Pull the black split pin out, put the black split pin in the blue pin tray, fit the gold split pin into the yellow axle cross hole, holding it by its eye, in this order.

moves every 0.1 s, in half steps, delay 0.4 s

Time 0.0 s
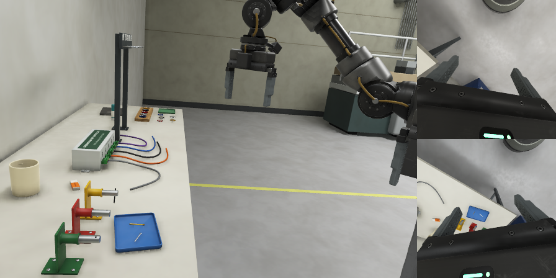C516 R530534463500600500578500437110e570457512 L596549366500600500578500437110e663462367

hold
R500502500 L500504500
R500512500e500512500 L500512500e500512500
R500524500e500526500 L500524500e500526500
R502538501e502540501 L502538501e502538501
R500548500e500546500 L500548500e500546500
R500558500e495552502 L501558498e497552497
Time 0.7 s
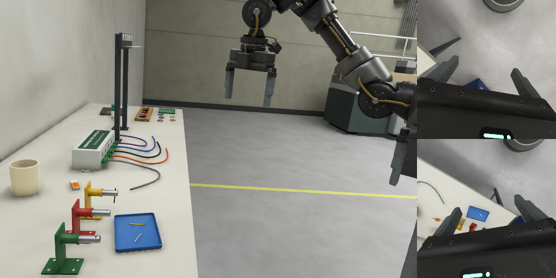C516 R530534463500600500578500437110e569457512 L596549366500600500578500437110e663462367

R501558498e495552502 L500558500e497552497
R501552498e497550501 L500552500e499548497
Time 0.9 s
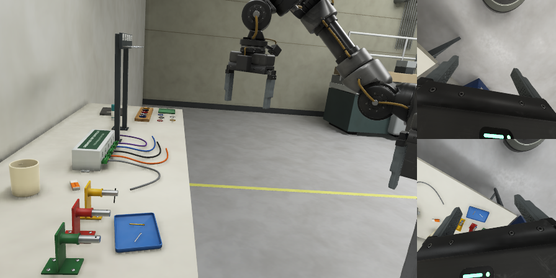C516 R530536463500600500578500437110e569459512 L596551366500600500578500437110e663464367

R500546500e500546500 L500546500e500546500
R502542501e502544501 L502542501e502544501
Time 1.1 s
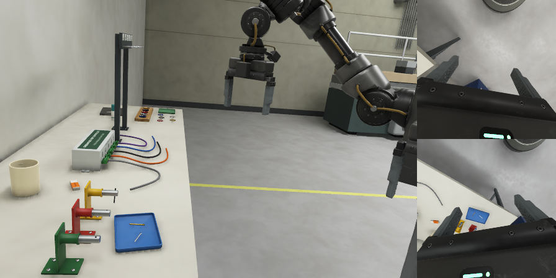C516 R530540463500600500578500437110e569464512 L596556366500600500578500437110e663468367

R502542501e500546500 L502542501e502544501
R500544500e500546500 L500544500e500546500
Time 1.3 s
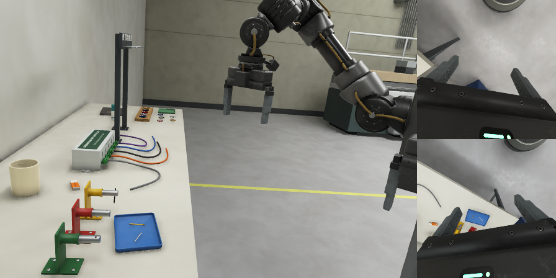C516 R530546463500600500578500437110e569469512 L596562366500600500578500437110e663474366

R500544500e500546500 L501544498e500546500
R500548500e500548500 L500548500e500548500
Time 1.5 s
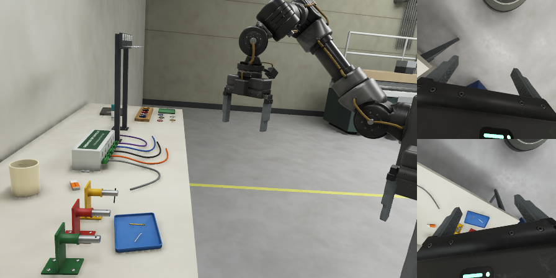C516 R530551462500600500578500437110e569473512 L596566366500600500578500437110e663478366

R501546498e500548500 L500546500e500548500
R501548498e500548500 L500548500e500548500
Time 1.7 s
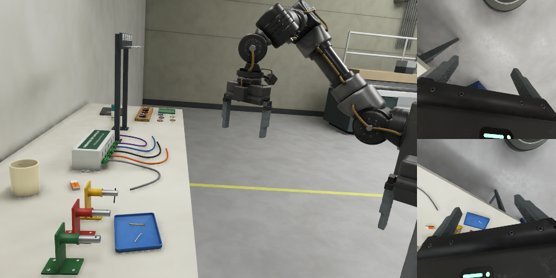C516 R530555463500600500578500437110e569478512 L596571366500600500578500437110e663482366

R500546500e500546500 L500546500e500548500
R500544500e502546501 L501546498e502546501
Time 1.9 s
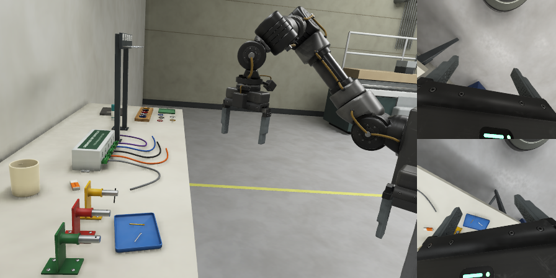C516 R530560463500600500578500437110e569482512 L596575366500600500578500437110e663487366

R500544500e502546501 L500546500e500546500
R502544501e503546499 L502544501e502546501
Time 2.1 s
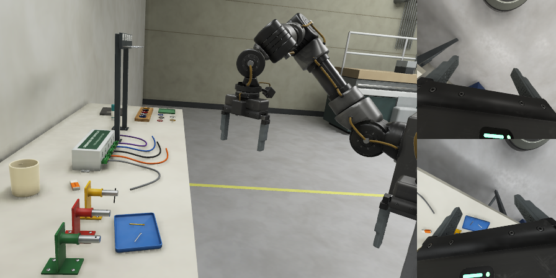C516 R530564463500600500578500437110e569487512 L596580366500600500578500437110e663492366

R502536501e505542498 L502536501e503542503
R500524500e505530498 L500522500e505530504
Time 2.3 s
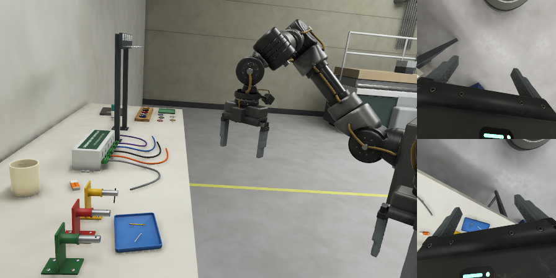C516 R530569462500600500578500437110e569492512 L596584366500600500578500437110e663496366

L501510498
hold
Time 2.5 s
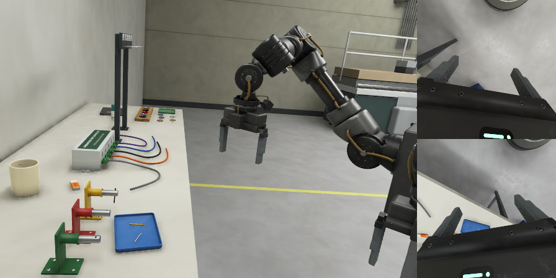C516 R530573462500600500578500437110e569496512 L596589366500600500578500437110e663501366

hold
hold
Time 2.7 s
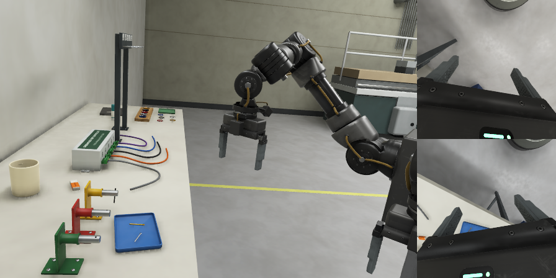C516 R530577463500600500578500437110e569500512 L596593366500600500578500437110e663505367

hold
R498500499500496500492
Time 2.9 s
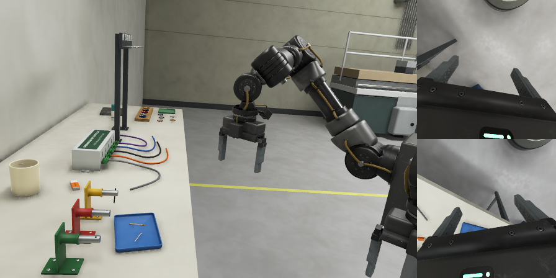C516 R530579462500600500578500437110e570502512 L596594366500600500578500437110e663507367

R480502501502482501500
R459506500503462503484
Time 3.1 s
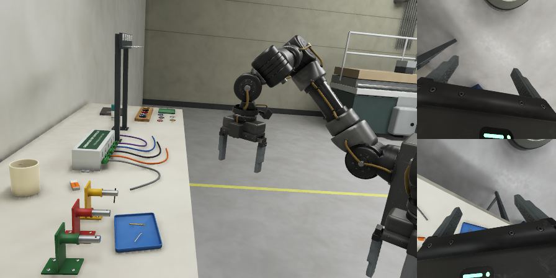C516 R530579463500600500578500437110e570502512 L596594366500600500578500437110e663507367

R442510500502442505500 L500500500
R433510500504428506492
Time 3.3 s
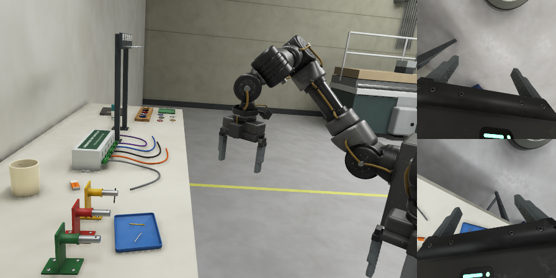C516 R530579463500600500578500437110e569502512 L596594366500600500578500437110e663507367

R428508503506414507500
R428508503508404508492e476506458
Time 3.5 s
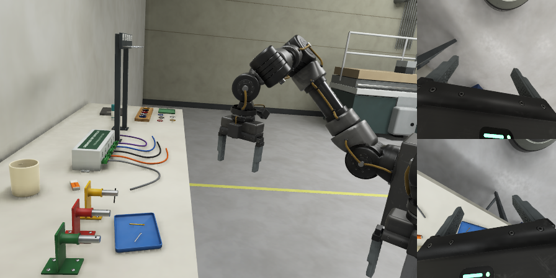C516 R528579463500600501582501443096e569502511 L596594366500600500578500437110e663507367

R431510500510398506500e474510463
R433510500512396507492e472514467
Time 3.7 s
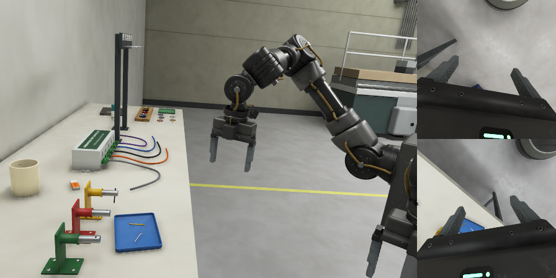C516 R522580463498600501592502461087e568502508 L596594366500600500578500437110e663507367

R435508501513396505500e474514468
R437508500516394504492e476516469
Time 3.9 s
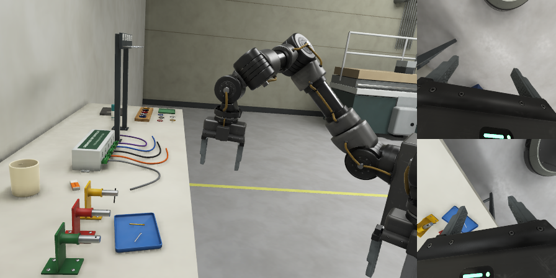C516 R515581463496600502599505490079e566501503 L596594366500600500578500437110e663507367

R439508501516394504500e476516469
R439508501518394503493e478516469
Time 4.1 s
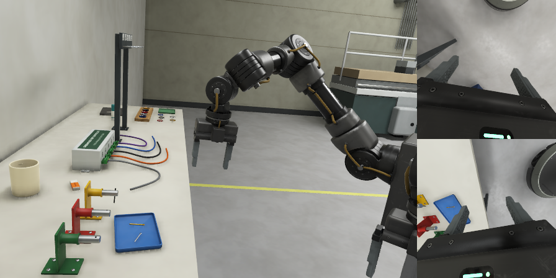C516 R508582463493600504597506524071e564502500 L596594366500600500578500437110e663507367

R442506500520396504500e479516472
R444506501521396502492e477520471
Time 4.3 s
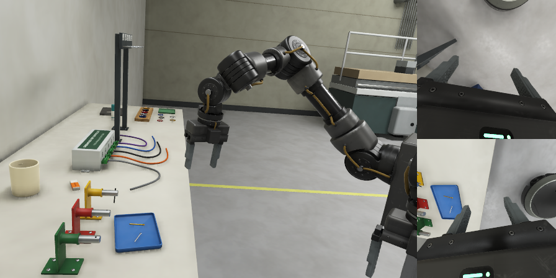C516 R502582463490599505583505556063e561503496 L596594366500600500578500437110e663507367

R444506501523396501500e477522473
R444508501524398499492e478522469
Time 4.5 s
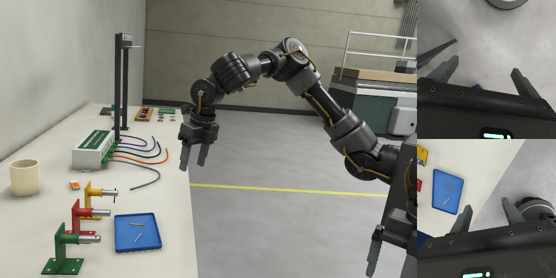C516 R496583463487599506557502582056e559505493 L596594366500600500578500437110e663507367

R442508500526398500500e479520467
R442508500527398498492e485518463
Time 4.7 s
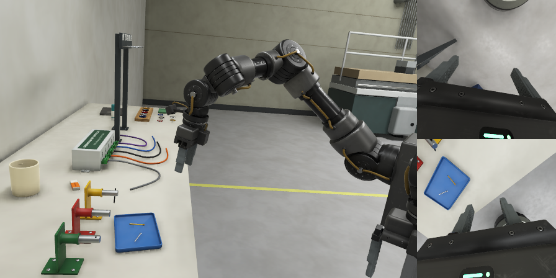C516 R490584463484598508526496597048e557507490 L596594366500600500578500437110e663507367

R439506501529398499500e488514456
R439508501531398498492e489514452
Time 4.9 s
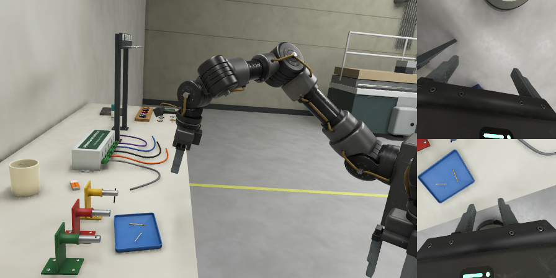C516 R484585463481598509491489599040e555509487 L596594366500600500578500437110e663507367

R437508500532398496500
R435510499534398497492
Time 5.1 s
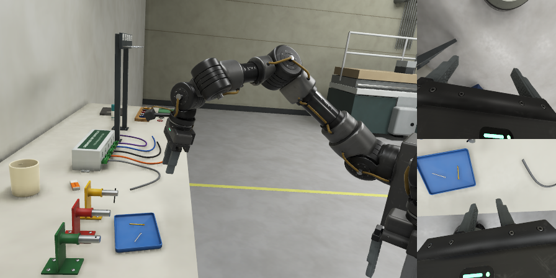C516 R479586463478597511459481589032e552511484 L596594366500600500578500437110e663507367

R431512500534402497500
R429514499535406495500
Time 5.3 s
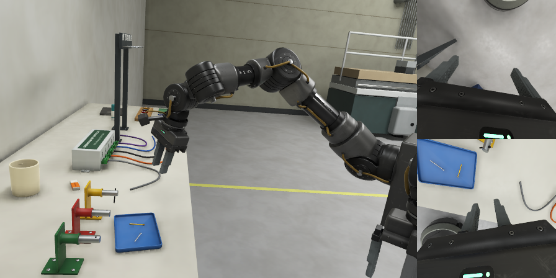C516 R473586463475596512432474568024e551512479 L596594366500600500578500437110e663507367

R430514497533416494500
R432516496528426494500
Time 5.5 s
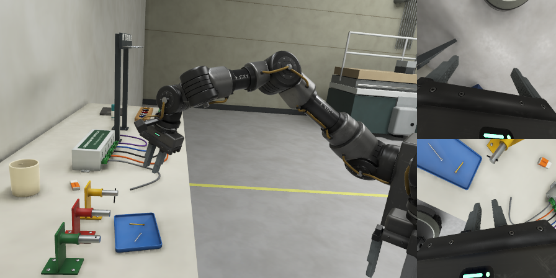C516 R467587463472595514413469538016e550514474 L596594366500600500578500437110e663507367

R440518495523442497500
R448522494516456498500
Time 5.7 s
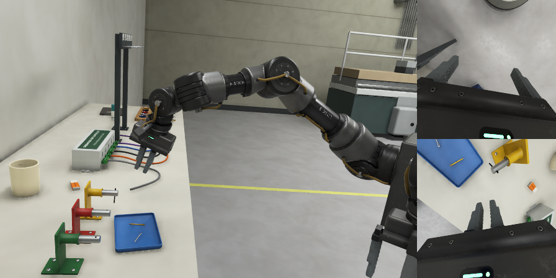C516 R460588463469594515405468504015e548517469 L596594366500600500578500437110e663507367

R467524491509476499500
R482524491
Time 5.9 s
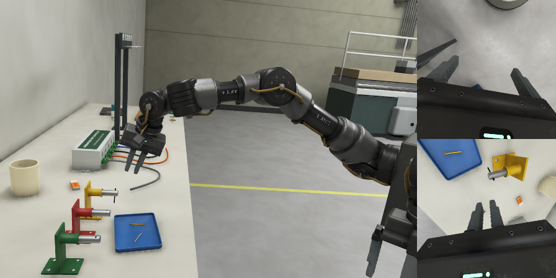C516 R453590463467593516407472475015e545522464 L596594366500600500578500437110e663507367

R494514493
R499506497499500502500
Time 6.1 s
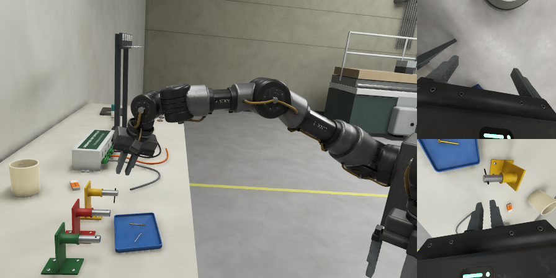C516 R447592462465592517414476456015e542529461 L596594366500600500578500437110e663507367

hold
hold
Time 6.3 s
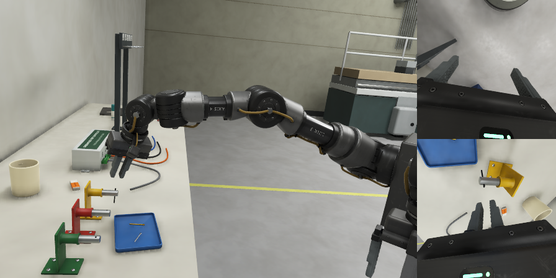C516 R444594461465592517417477449015e540535460 L596594366500600500578500437110e663507367

hold
R503506493
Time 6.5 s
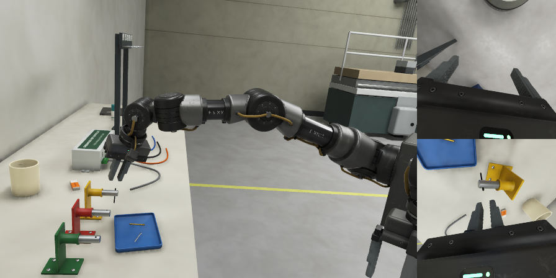C516 R444596461465592517417477449015e539537459 L596594366500600500578500437110e663507367

R506512485
R506516481498500499500
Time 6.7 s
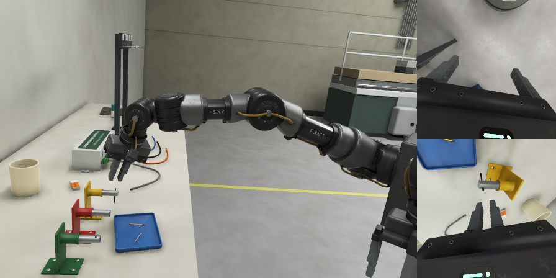C516 R444596461464592516417477449015e540536459 L596594366500600500578500437110e663507367

R505516483
R503514488 L500500500
R501512492
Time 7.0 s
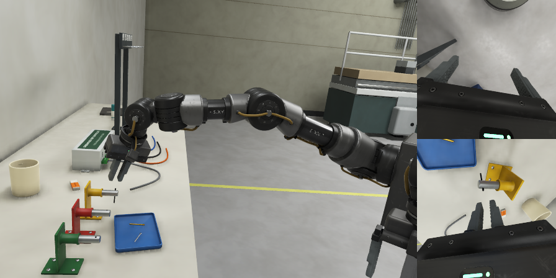C516 R444596460464592516417477449015e540536459 L596594366500600500578500437110e663507367

hold
R502502496
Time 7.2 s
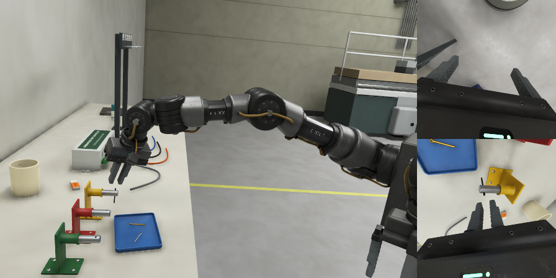C516 R445597459464592516417477449015e540536458 L596594366500600500578500437110e663507367

hold
R502500501500500500485
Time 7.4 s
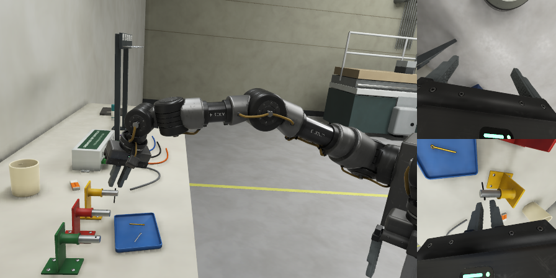C516 R445599457464592516417477449015e540537458 L596594366500600500578500437110e663507367

hold
R500500500
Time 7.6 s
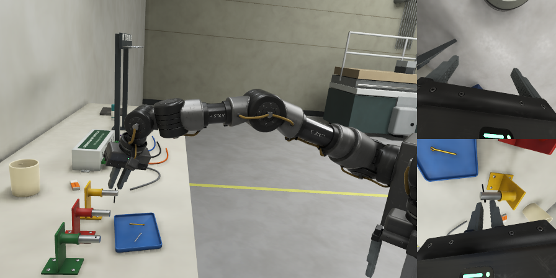C516 R445600457464592516417477449015e540537458 L596594366500600500578500437110e663507367

hold
hold
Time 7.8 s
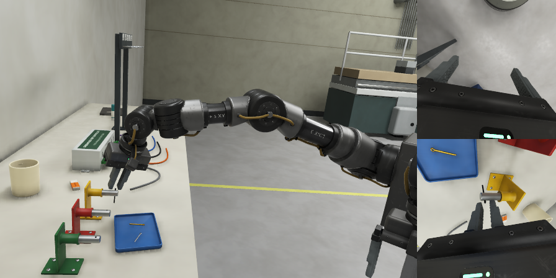C516 R445600457464592516417477449015e540537458 L596594366500600500578500437110e663507367

hold
R500498500
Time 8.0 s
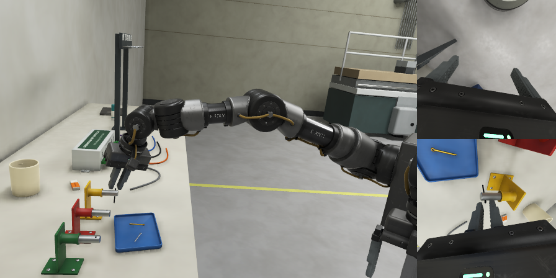C516 R445600457464592516417477449007e540537458 L596594366500600500578500437110e663507367

R499494502
R500488506
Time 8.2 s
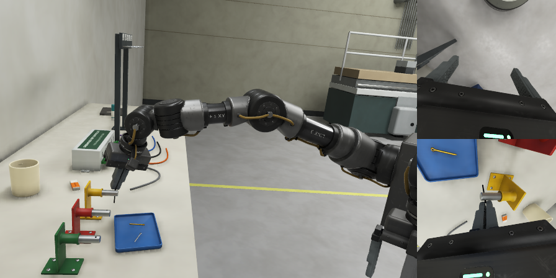C516 R445600457464592516417477449002e540537458 L596594366500600500578500437110e663507367

R501482509499500502500
R499474513
